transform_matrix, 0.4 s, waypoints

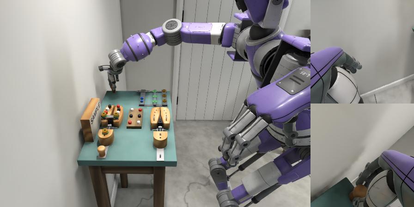R 679 -346 32, 0 0 -100, 38 -92 0, 20, tips 15 30 124, 24 65 125, 7 65 125, -10 41 63. L 269 441 332, 0 0 -100, -98 -18 0, 96, tips 15 12 123, 21 -106 124, 4 -106 125, -13 -107 122. Base. Camera 438 709 573, 1 -85 -52, -100 -1 0
right matrix: 0.924 0.381 -0.001 0.679 0.381 -0.924 -0.002 -0.346 -0.001 0.001 -1.000 0.032; gripper: 0.020; thumb: 0.015 0.030 0.124; index: 0.024 0.065 0.125; middle: 0.007 0.065 0.125; ring: -0.010 0.041 0.063
left matrix: 0.177 -0.984 -0.005 0.269 -0.984 -0.177 0.000 0.441 -0.001 0.005 -1.000 0.332; gripper: 0.096; thumb: 0.015 0.012 0.123; index: 0.021 -0.106 0.124; middle: 0.004 -0.106 0.125; ring: -0.013 -0.107 0.122
base: 0.000 0.000 0.000

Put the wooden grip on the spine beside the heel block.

right matrix: 0.926 0.377 -0.002 0.664 0.377 -0.926 0.000 -0.315 -0.002 -0.001 -1.000 0.045; gripper: 0.005; thumb: 0.017 0.045 0.119; index: 0.023 0.056 0.123; middle: 0.005 0.056 0.122; ring: -0.010 0.041 0.059
left matrix: 0.169 -0.986 -0.003 0.270 -0.986 -0.169 -0.004 0.440 0.003 0.004 -1.000 0.332
